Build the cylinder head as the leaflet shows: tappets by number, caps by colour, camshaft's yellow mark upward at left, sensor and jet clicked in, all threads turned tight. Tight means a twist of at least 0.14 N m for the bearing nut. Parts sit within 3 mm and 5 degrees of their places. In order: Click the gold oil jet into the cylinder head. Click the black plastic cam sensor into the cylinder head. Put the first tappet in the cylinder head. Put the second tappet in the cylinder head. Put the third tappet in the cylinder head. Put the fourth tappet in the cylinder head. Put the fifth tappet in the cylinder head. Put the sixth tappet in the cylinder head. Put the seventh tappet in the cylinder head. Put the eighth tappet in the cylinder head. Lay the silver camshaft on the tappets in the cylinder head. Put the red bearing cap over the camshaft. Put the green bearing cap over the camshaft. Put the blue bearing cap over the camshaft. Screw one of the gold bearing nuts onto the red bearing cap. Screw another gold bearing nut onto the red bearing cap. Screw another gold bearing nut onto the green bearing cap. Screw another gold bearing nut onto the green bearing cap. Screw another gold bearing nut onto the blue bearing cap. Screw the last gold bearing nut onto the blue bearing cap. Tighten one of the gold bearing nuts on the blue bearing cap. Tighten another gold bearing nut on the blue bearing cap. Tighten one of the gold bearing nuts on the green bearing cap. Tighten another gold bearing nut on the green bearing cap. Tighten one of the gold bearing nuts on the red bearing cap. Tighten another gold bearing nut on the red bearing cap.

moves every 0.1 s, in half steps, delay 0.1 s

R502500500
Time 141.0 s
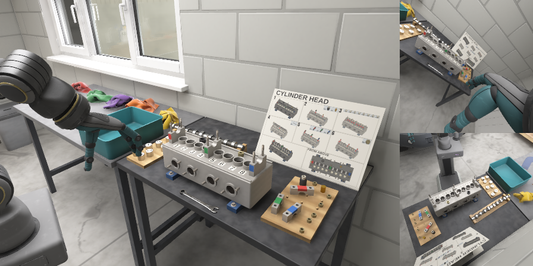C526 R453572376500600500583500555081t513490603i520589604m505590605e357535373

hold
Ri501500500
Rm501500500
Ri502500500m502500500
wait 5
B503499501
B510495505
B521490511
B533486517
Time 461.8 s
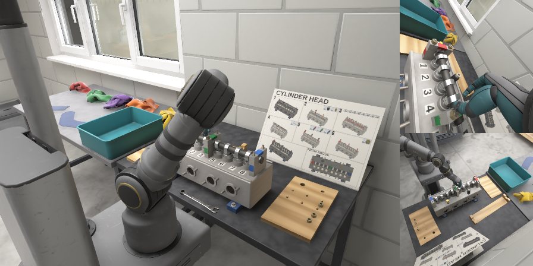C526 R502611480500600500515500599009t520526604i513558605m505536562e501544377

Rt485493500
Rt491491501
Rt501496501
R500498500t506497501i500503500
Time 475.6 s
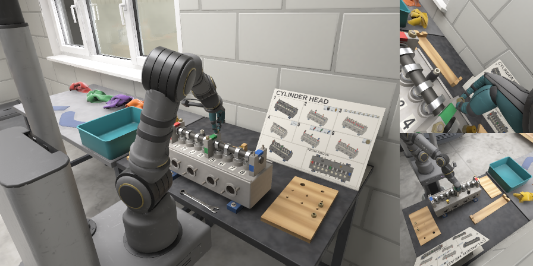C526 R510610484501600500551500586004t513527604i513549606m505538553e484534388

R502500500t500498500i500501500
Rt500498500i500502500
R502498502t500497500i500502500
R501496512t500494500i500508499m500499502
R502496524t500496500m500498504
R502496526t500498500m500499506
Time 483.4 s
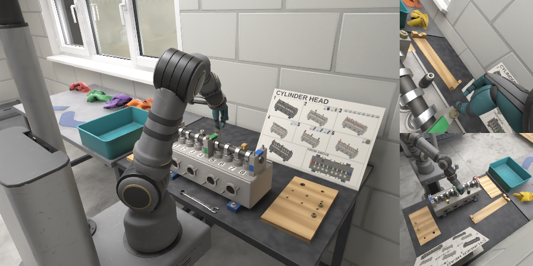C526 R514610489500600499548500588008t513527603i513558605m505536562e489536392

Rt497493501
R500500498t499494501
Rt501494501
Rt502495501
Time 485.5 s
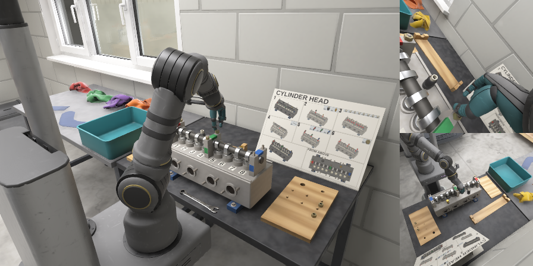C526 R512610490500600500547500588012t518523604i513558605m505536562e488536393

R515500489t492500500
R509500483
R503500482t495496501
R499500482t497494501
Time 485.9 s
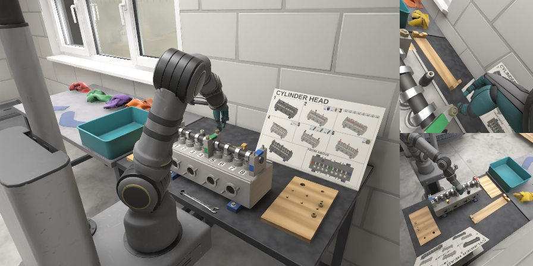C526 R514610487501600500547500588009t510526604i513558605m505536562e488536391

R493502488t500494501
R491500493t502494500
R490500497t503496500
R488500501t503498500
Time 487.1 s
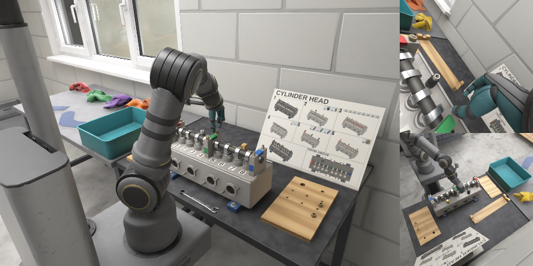C526 R511610489500600500546500589016t517519605i513558605m505536562e488536393

R520500501t496506499
R520500495t495504499
R515500489t493501499
R511500485t493498500
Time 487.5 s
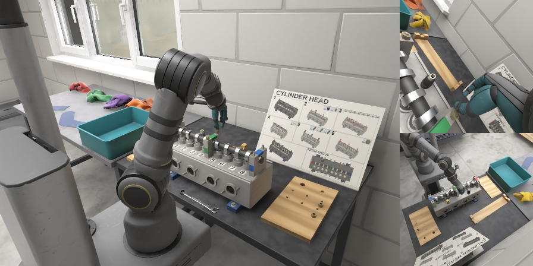C526 R514610489500600500546500589008t514527604i513558605m505536562e489536393

R505502486t495496500
R501500490t497495501
R499500492t499494501
R498500494t501494501
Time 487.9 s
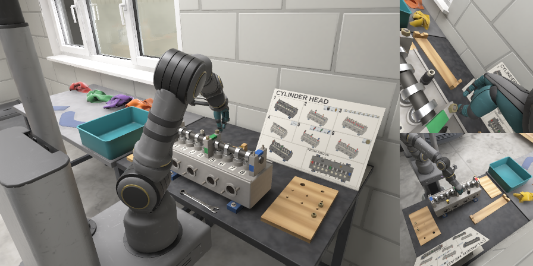C526 R514611487500600500546500589010t509525604i513558605m505536562e489536391

R500500494t502495501
R498500496t503496501
R496500494t503497501
R492500495t504498500
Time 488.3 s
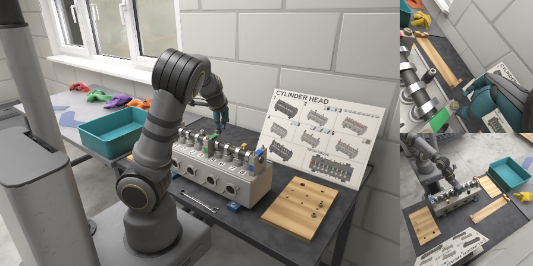C526 R514611486500600500546500589015t509520604i513558605m505536562e488536390

R488500497
R486500501t505500500
R488500507t504502500
R491498511500498500500t503503500
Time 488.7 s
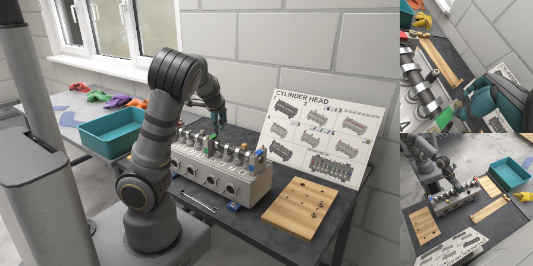C526 R511611486500600500546501589018t512516605i513558605m505536562e486535390

R493498513t503505500
R499500512t501506499
R505500512t500506499
R509500513t499507499
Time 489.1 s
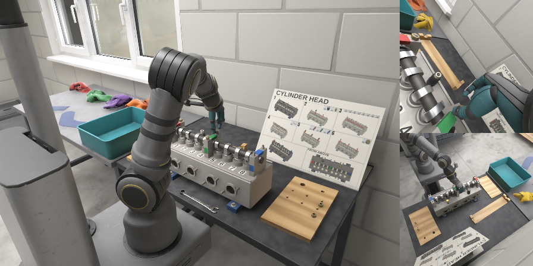C526 R510611488500600499545501589017t516517605i513558605m505536562e487535392

R515500513t498507499
R519500509t497507499
R520500501t496506499
R520500495t494503499
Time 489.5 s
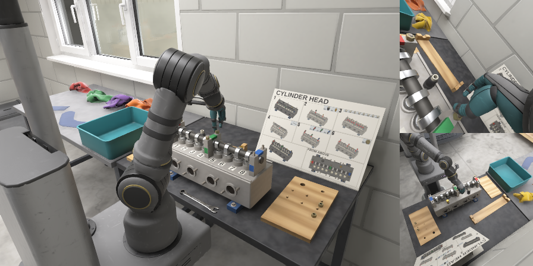C526 R512611490500600500545500589010t517524604i513558605m505536562e489536393

R515500487
R509500485t495497500
R503500484t497496501
R499500484t498494502
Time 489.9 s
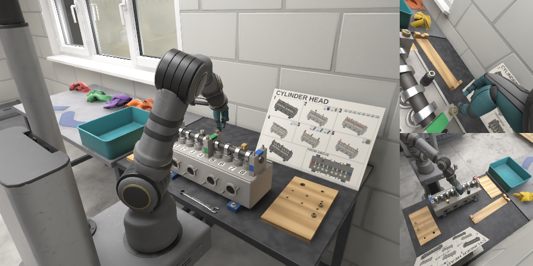C526 R514611488500600500546500589007t511527603i513558605m505536562e489536392

R493500486t500493502
R489500491t501495501
R488500497t503495501
R486500501
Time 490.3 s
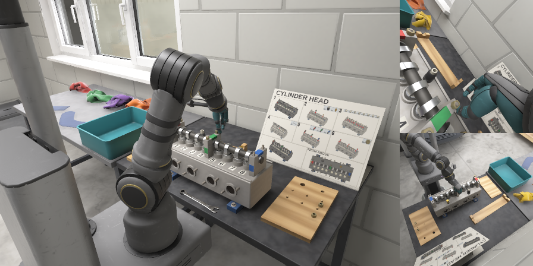C526 R512611486500600500545500589015t509520605i513558605m505536562e487535390

R488498507t504499500
R489498509500498500500t505501500
R493498513t506503500
R497500514
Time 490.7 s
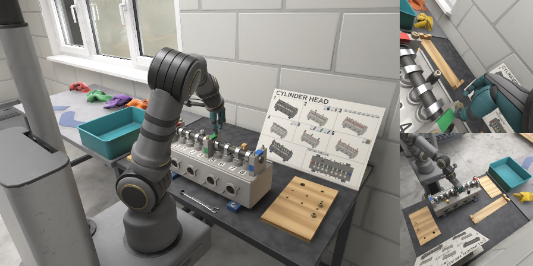C526 R510611487500600499545501589019t511515605i513558605m505536562e487535391

R503500514t504506499
R507500514t503508499
R513500511t501508498
R519498509t499508498
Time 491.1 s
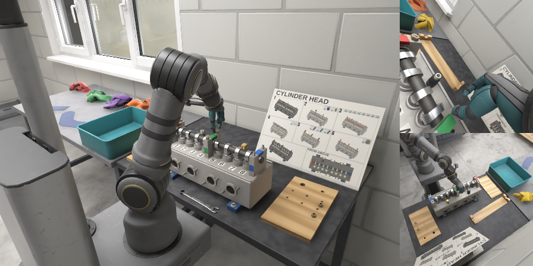C526 R510611489500600499545501590017t517517605i513558605m505536562e487536392

R520498503t497507498
R520498497t495505499
R517500489t494502500
R513500487t493499501
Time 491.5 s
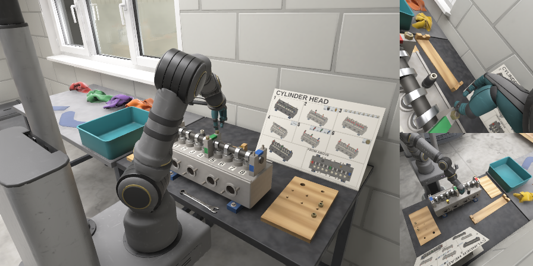C526 R513611489500600500545500589007t516527603i513558605m505536562e490536392

R507500489t494497501
R504500494t496494501
Rt498494501
Rt499494501
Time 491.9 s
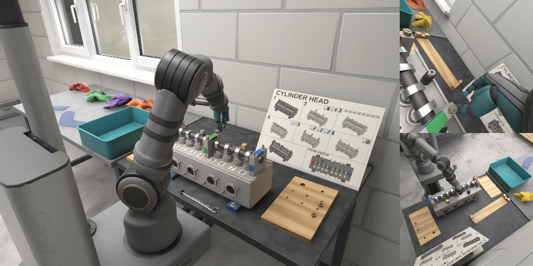C526 R514611488500600500545500589010t510525603i513558605m505536562e490536391

Rt500494501
Rt502494501
R498500494
R495500490t503497501
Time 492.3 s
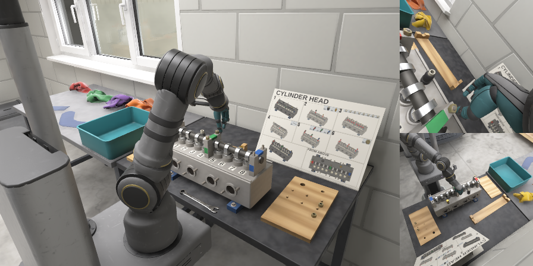C526 R514611487500600500545500589015t509520604i513558605m505536562e489536391

R491498489t504498501
R489498493t504500501
R488498497t505500500
R488500501t505501500
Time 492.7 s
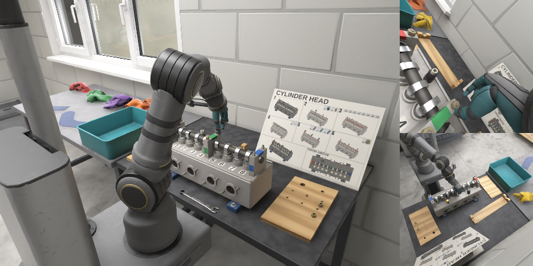C526 R513611486500600500545500590017t510517605i513558605m505536562e488536390

R488500505t504503500
R491500509500498500500t503504500
R493500513t503506499
R499500514
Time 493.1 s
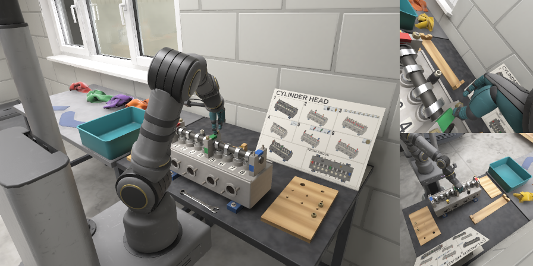C526 R510611486500600500544500590019t514516605i513558605m505536562e487535390

R505500514t500507499
R509500511
R513500511t497506499
R517500507t496506499
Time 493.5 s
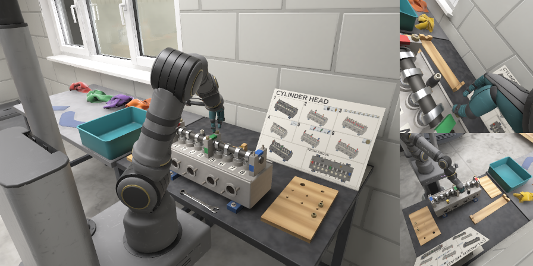C526 R511611489500600500544500590014t517521605i513558605m505536562e488536393

R518500501
R520500495t494503499
R517498489t493500499
R511498485t493497500
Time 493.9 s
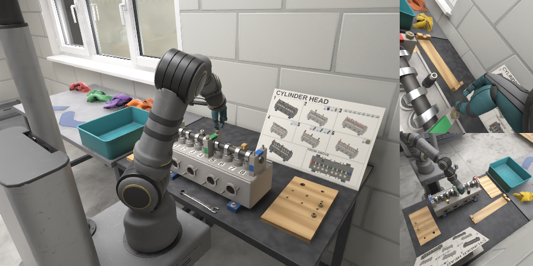C526 R513611489500600500544500590007t515527603i513558605m505536562e489536393

R503500484t495495500
R497500486t497494501
R493500488t499494501
R491500493t501493502
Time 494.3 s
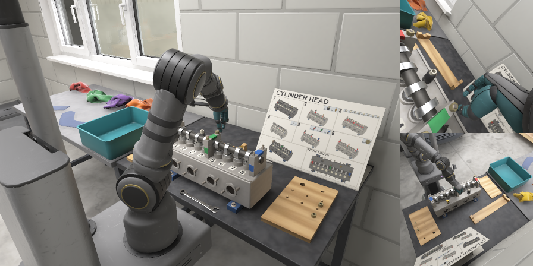C526 R513611486500600500544500590011t508523603i513558605m505536562e488536390

R490500497t503495501
R488500501t504497501
R488500505t505498501
R490498507500498500500t506501500
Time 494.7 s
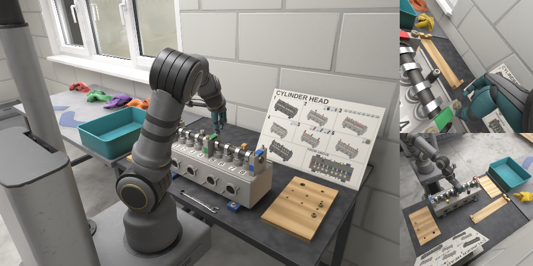C526 R511611486500600500544500590018t510516605i513558605m505536562e487535390

R495500510t505503500
R497500512t505505500
R503500514t504507499
R507500514t503508499
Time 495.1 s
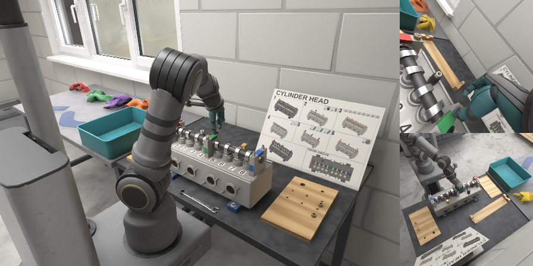C526 R510611488500600499543500590019t515515605i513558605m505536562e487535392

R515500511t501509499
R517498509t499509499
R518498503t496508499
R518498497t494506499
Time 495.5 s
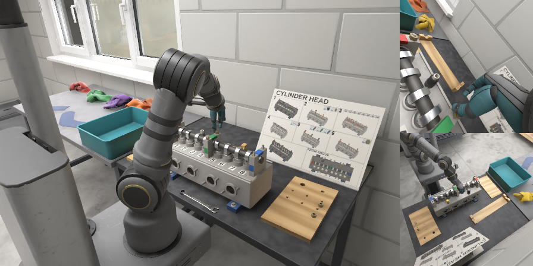C526 R511611490500600500543500590013t519522605i513558605m505536562e489536393

R515500489t493502499
R513500485t492500499
R507500483t494497500
R499500486t495494501
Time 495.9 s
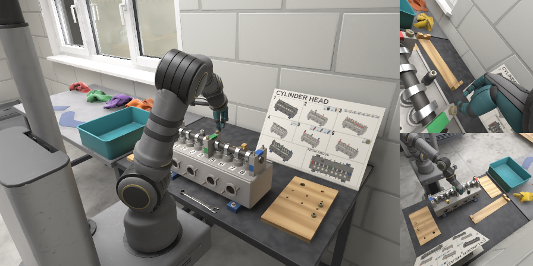C526 R514611488500600500543500590007t511528603i513558605m505536562e489536391

R495500488t498493501
R491500491t500493502
R490500497t502494501
R488500501t503495501
